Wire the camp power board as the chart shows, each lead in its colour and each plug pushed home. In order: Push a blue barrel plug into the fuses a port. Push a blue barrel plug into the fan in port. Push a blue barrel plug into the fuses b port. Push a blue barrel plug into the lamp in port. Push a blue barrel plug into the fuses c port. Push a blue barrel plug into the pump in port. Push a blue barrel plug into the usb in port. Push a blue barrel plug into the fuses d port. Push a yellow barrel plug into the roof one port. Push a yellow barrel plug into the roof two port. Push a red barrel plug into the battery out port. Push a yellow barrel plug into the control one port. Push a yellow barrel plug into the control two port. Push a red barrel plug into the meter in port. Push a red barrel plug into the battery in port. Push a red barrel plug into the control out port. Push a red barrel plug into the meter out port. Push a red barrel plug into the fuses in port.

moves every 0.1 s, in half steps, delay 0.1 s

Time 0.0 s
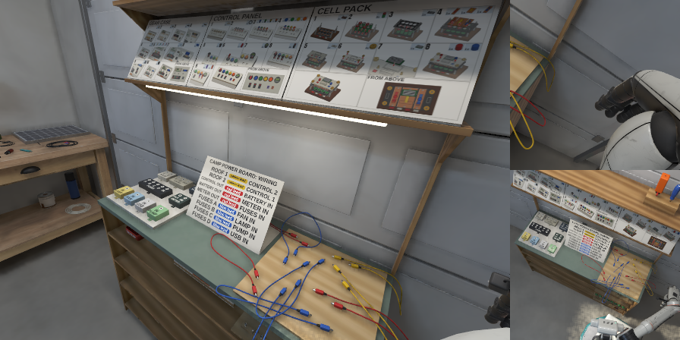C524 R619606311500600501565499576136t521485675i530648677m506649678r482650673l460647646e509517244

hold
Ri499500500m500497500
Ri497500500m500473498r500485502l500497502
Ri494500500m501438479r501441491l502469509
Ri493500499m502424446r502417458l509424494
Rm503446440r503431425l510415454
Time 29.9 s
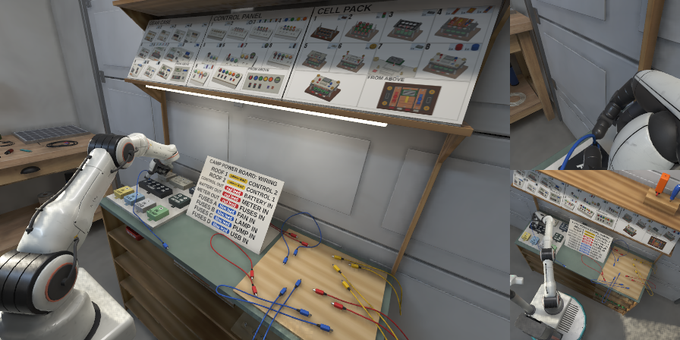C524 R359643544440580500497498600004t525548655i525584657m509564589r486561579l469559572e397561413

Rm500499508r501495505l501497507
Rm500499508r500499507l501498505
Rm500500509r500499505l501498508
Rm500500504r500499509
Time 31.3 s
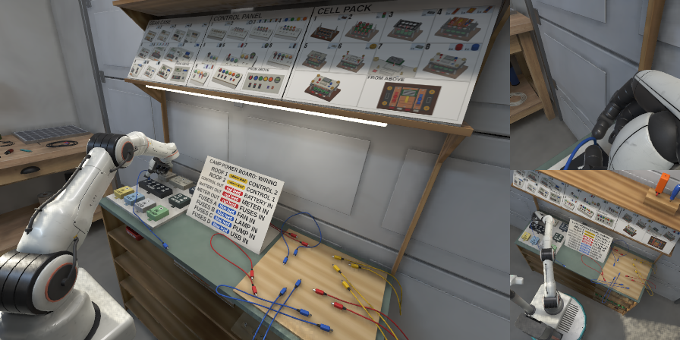C524 R359642543440580500497498600000t524552654i526582657m509562605r486557593l470556584e397560413

Ri501495500
Rt500503500i501495499
Rt500504500i500494499
hold
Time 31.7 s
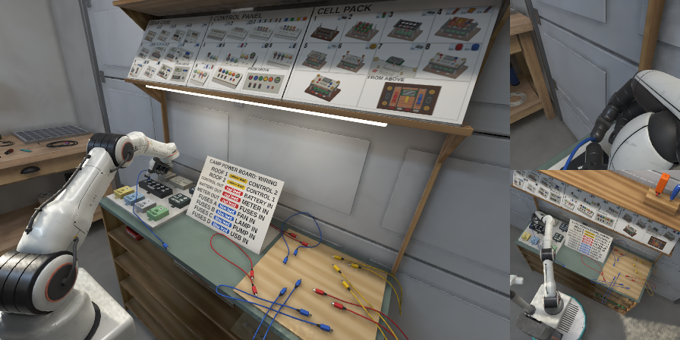C524 R359642543440580500497498600000t524554655i526577657m509562605r486557593l470556584e397560413

Rt500500499i500499499
Rt500505497i501494496m500500499r499501499l500500499
Rt501510495i502489494m500500496r500500496l500500496
Rt502514493i503486492m500499495r500500496l501500496
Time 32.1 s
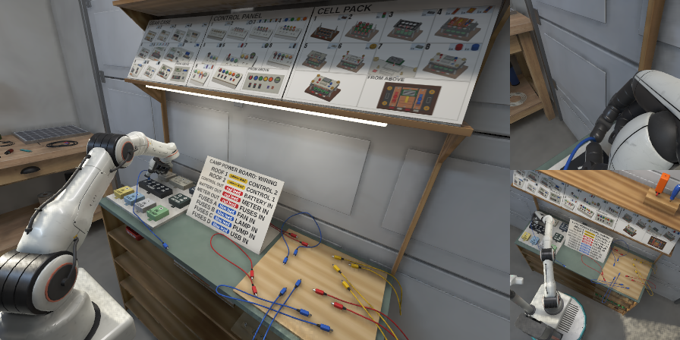C524 R359642543440580500497498600000t524555655i526577657m509562605r486557593l470556584e397561413

Rm500500495r500500496l501501496
Rm500500495r500500496l501501496
Rm500500496r500500496
Rm500500496r500501496l500501497
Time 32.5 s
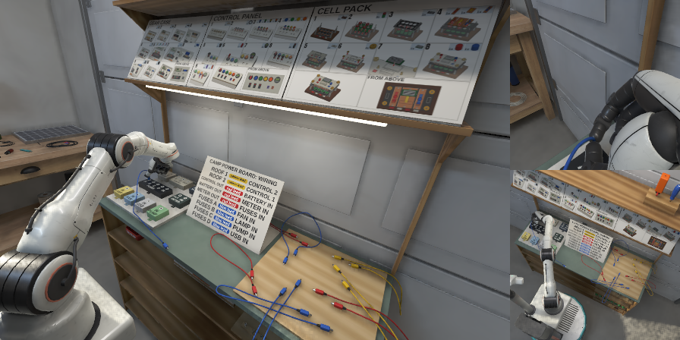C524 R359642543440580500497498600000t525555655i527576657m509562598r486557588l470557579e397560413

Rm500500496r500501496l500501497
R500504498m500500496r499501496l500501497
R501518498m500501496r499501497l500501497
R501530496
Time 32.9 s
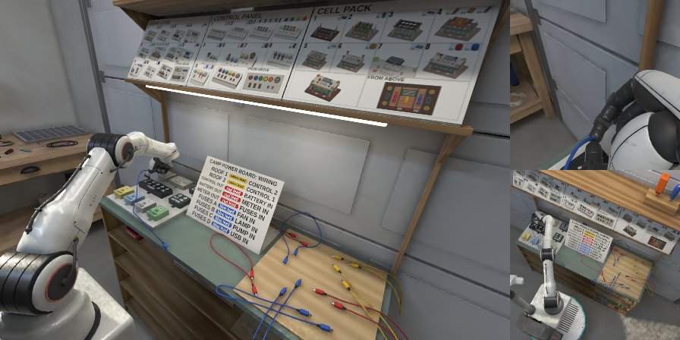C524 R359642543440580500497498600000t525555655i528576657m509561593r486558583l470558575e397561413

R501536496m500502498r500502498l500501498
R501538494
hold
R503522493t499513495i501488495m500501499r499502499
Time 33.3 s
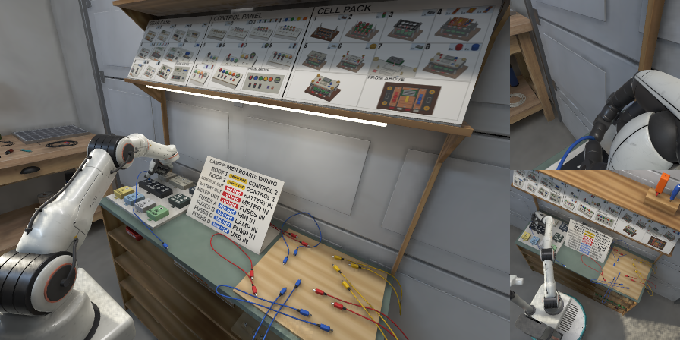C524 R359645544439580501497497600000t527555653i528575655m509563590r486559580l469559572e397562414

R503510493
R503502493
hold
hold
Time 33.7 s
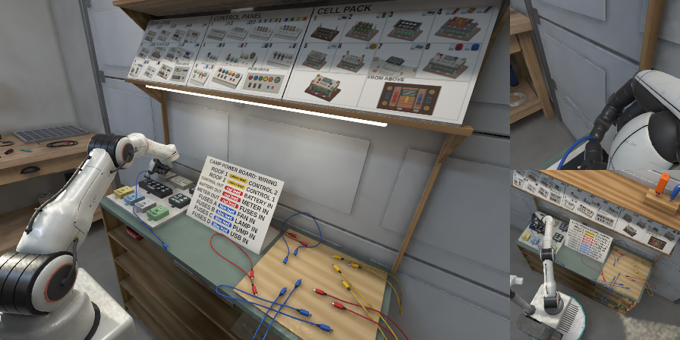C524 R359644544440580500497498600000t526556654i527575656m509564589r485561579l469559572e397561413

R503500495
R503496495t499508496i501493496m500499503r500499502l501499502
R505496495t498498499i499504499m499499508r500497508l501499505
R505496495t498489502i498513500m500497512r500499509l501497510
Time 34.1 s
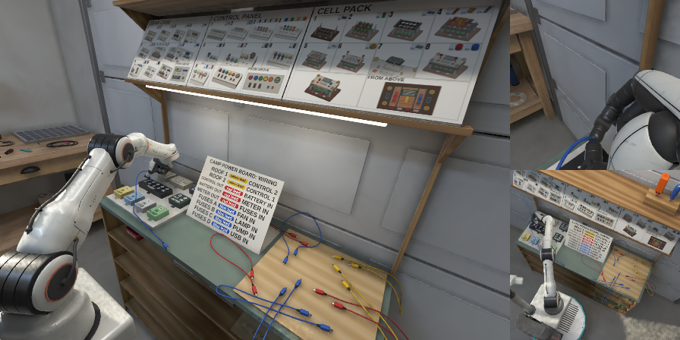C524 R359644544440580500497498600000t526556654i527575656m509564590r485561580l469559572e397561413

R505496497t498488502i497514500m500500509r500498511l501498506
R508492498500502500500t499491501i498510501m500502505l500499503
R522480497502504500500t500497499i499503500m500500503l500500502
R538462495504504501500m500499504
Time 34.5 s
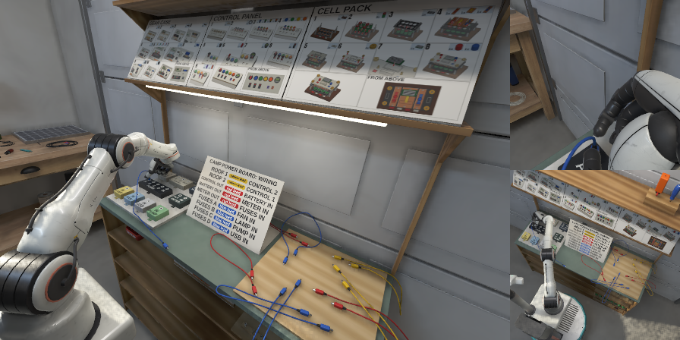C524 R360643543440580500498499600010t524545655i525589656m509563601r486557592l469556581e397561413

R542436494509504504500i500499500r500500501l501500502
R535418492515500505500l501500502
R526418488520498508500
R521436485521496510500l500499501
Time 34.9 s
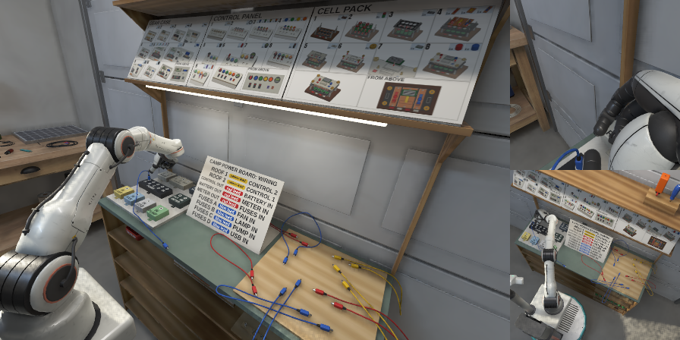C524 R368630543438578507500491600010t524544654i525589657m509562605r486557594l470556583e401553408

R519454477521498512500
R521464468519500512500
R522474462517502510500
R523482458516504509500
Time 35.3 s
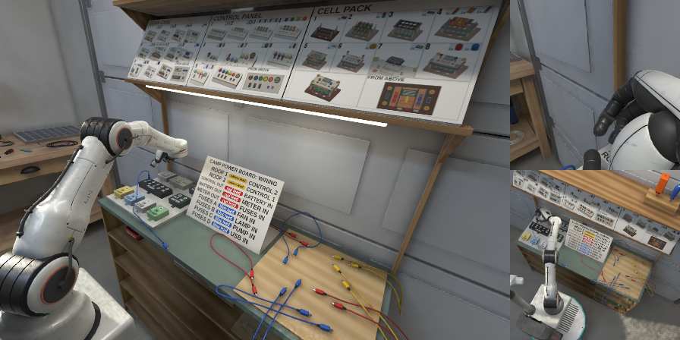C524 R372619539432571519501475597010t524544654i525589657m509562605r486557594l469555584e403546401

R522492454516506509500
R524498451516510507500
R524502451513512505500
R519502450513512503500
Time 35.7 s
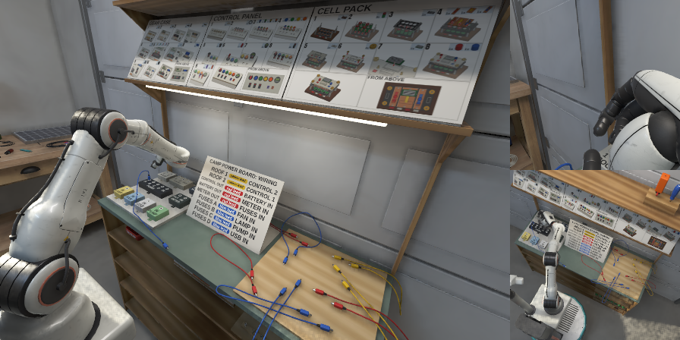C524 R378616531431565532509463593010t524544654i525589657m509562605r486557594l469555584e405538393

R519504450512514499500
R519504450514516497500
R519502450513516495500
R517502451510518491500
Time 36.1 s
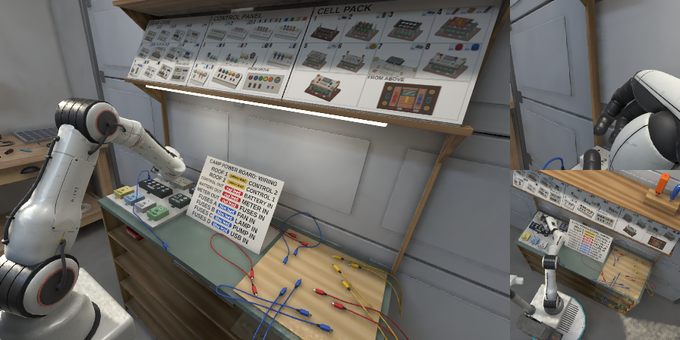C524 R383616522436560547519453586010t524544654i525589657m509562605r486557594l469555584e404532385

R515502451510520490500
R515504451509520488500
R516504453509520486500
R514502454506520482500
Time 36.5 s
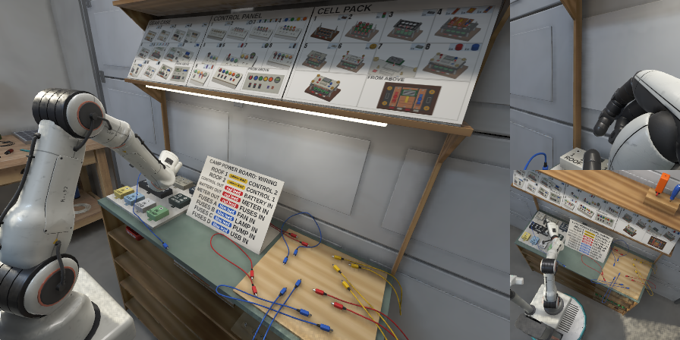C524 R388617512449560562529444578010t524544654i525589657m509562605r486557594l469555584e401526377

R514502454506520480500
R514500454506520480500
R514502456503520479500
R514502456501520477500
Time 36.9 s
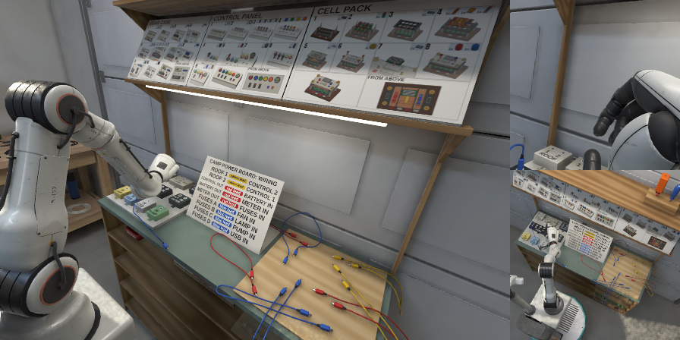C524 R393617503469562572532436570010t524544654i525589657m509562605r486557594l469555584e397522368

R513502460499518478500
R511502467497516480500
R506500480
R500500492499502496500
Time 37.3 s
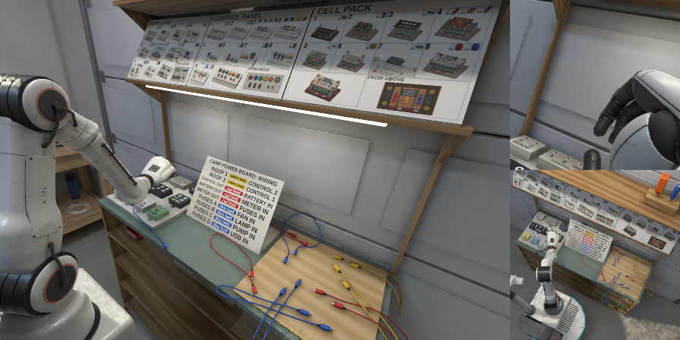C524 R398618495490565575531431565010t524544654i525589657m509562605r486557594l469555584e394520361

hold
hold
hold
hold
R507498484500506492500
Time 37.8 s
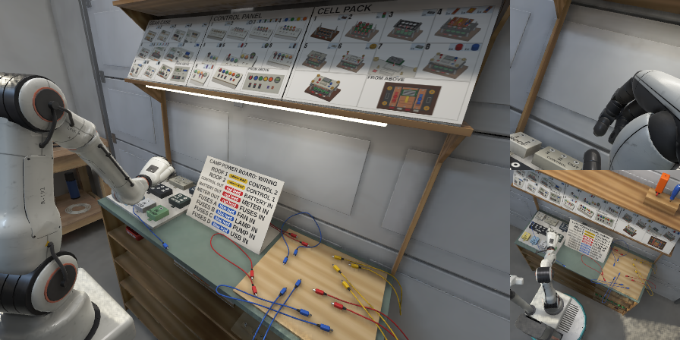C524 R398618494492566575531430565010t524544654i525589657m509562605r486557594l469555584e394519360

R513496468498514482500
R515496460495518477500
R515500460493520477500
R515502460492520475500
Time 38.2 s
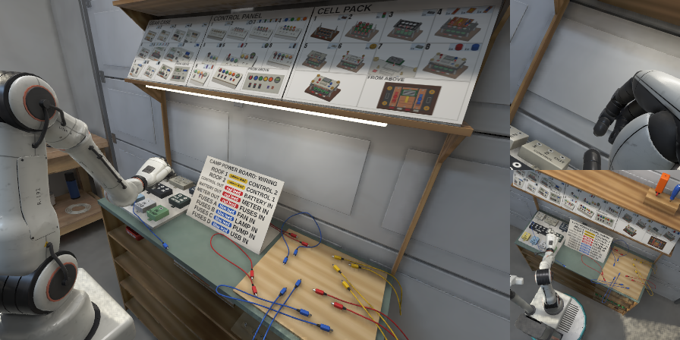C524 R401618489506567574528428563010t524544654i525589657m509562605r486557594l469555584e392518356

R515502460490520476500
R518500461486520476500
R518500463484520477500
R518500463483520479500
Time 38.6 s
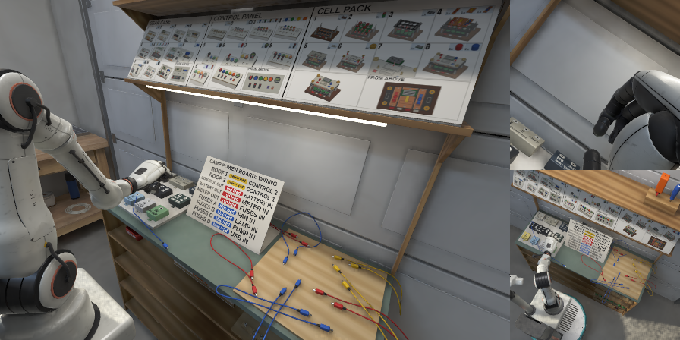C524 R406619480529569566525428564010t524544654i525589657m509562605r486557594l469555584e391517350

R518502461481520480500
R520500461479520482500
R520500463478520485500
R520502463476522487500
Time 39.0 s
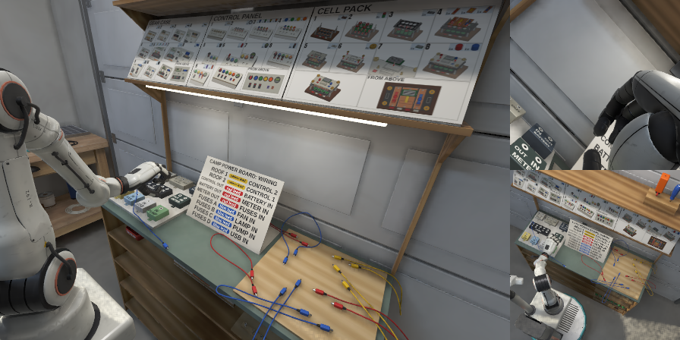C524 R411619471548571551525433570010t524544654i525589657m509562605r486557594l469555584e390516346

R520502463475522487500
R521500464473522490500
R521498466472522494500
R521500466471522499500
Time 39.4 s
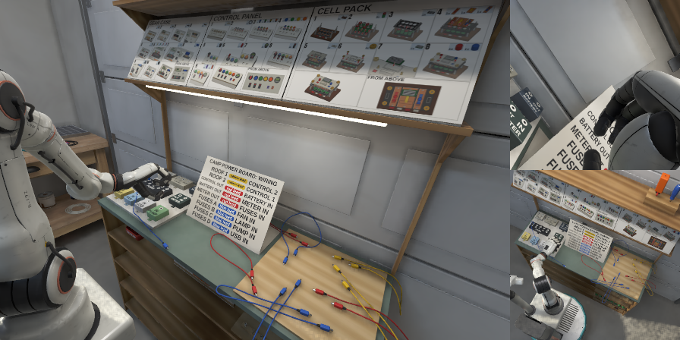C524 R416620462561574530531444577010t524544654i525589657m509562605r486557594l469555584e390516344

R523500466469522501500
R525500466468524505500
R525498466469524507500
R527498467468522512500
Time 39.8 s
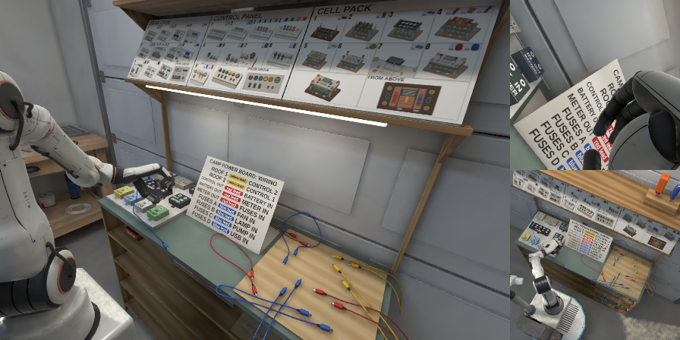C524 R421621453562578503545462581010t524544654i525589657m509562605r486557594l469555584e390516344

R527500467469522515500
R529500467470522519500
R529498467470522523500
R529498467473520525500
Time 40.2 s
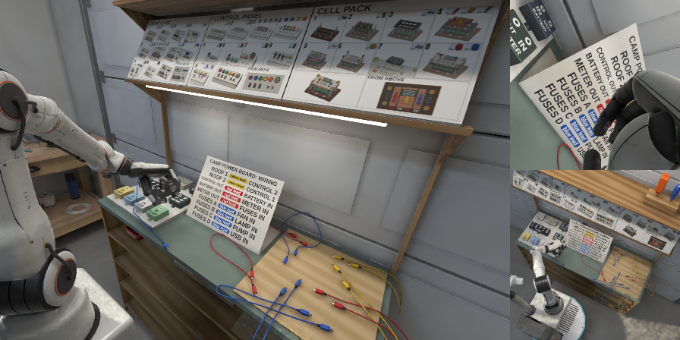C524 R426621445552582474560487579010t524544654i525589657m509562605r486557594l469555584e391516345

R528498469477518526500
R524500472481514525500
R519500477487512522500
R511498487493506512500
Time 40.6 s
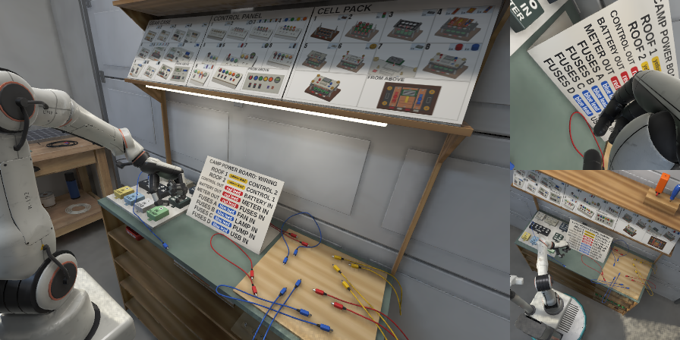C524 R431622437531583454570513570010t524544654i525589657m509562605r486557594l469555584e392517347

hold
hold
hold
hold
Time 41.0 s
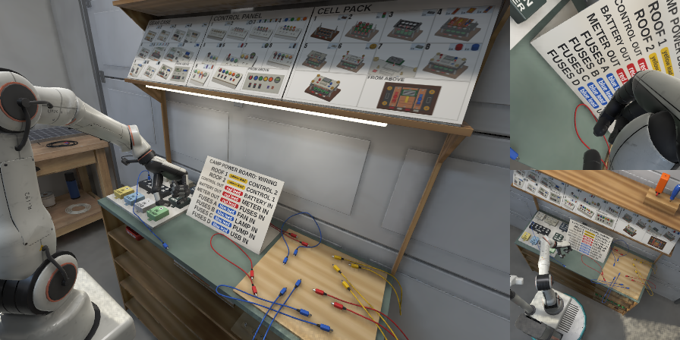C524 R432621435525583451571519568010t524544654i525589657m509562605r486557594l469555584e393517347

hold
R501502498
hold
hold
hold
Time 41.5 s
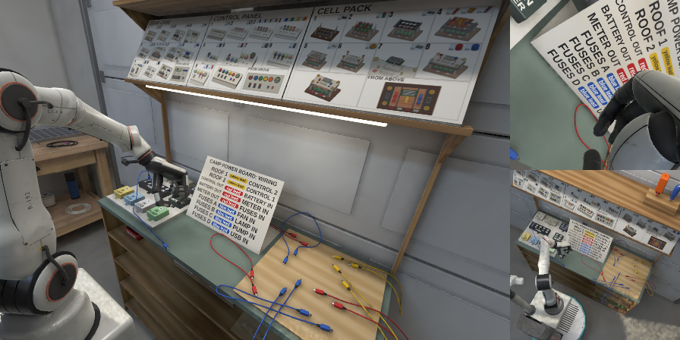C524 R432622435525583450571519568010t524544654i525589657m509562605r486557594l469555584e393517348

R496518491496504493500
R490540484493506487500
R483560479492504481500
R480568476491502478500
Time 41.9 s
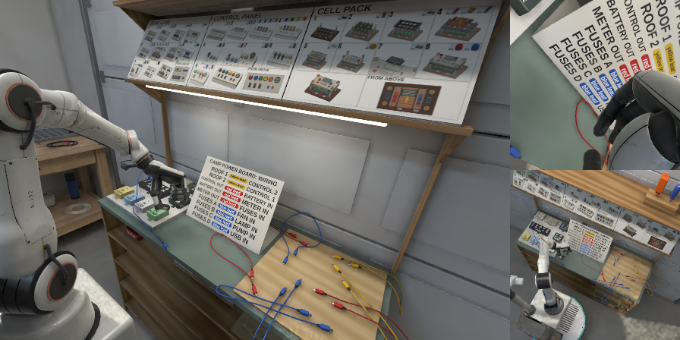C524 R431626434528581448573517566010t524544654i525589657m509562605r486557594l469555584e392517351

R478574474490500474500
R476574475492496473500
R478574474491492471500
R480574476492490473500
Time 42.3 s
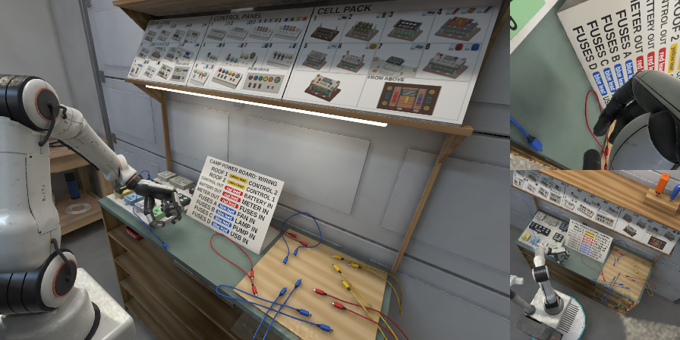C524 R427641428543570443576507565010t524544654i525589657m509562605r486557594l469555584e388521365

R486570483493492479500
R491562488491494486500
R497546495492496492500
R500532498493498497500
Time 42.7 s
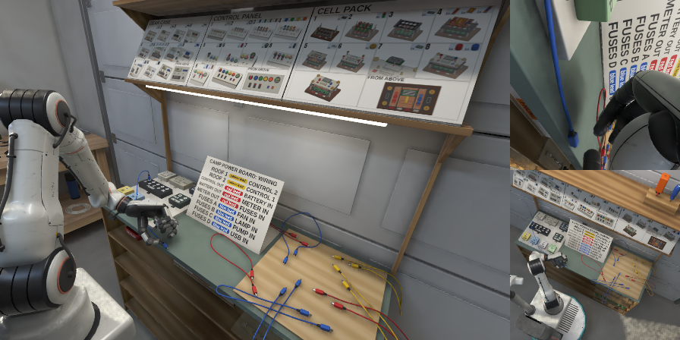C524 R424656425558557442572498569010t524544654i525589657m509562605r486557594l469555584e380530382

R501516498
hold
hold
hold
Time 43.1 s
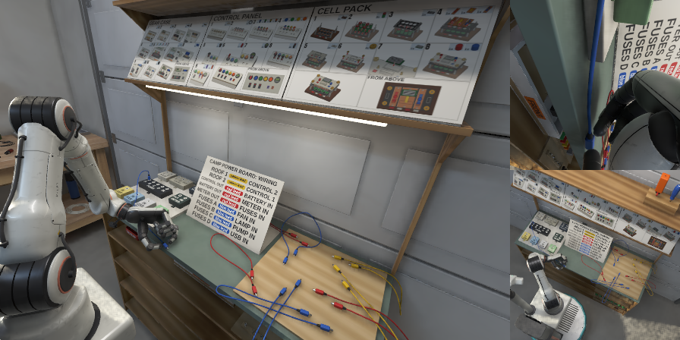C524 R424660425559554440572499570010t524544654i525589657m509562605r486557594l469555584e379533386

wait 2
R500498500
hold
R500498500
hold
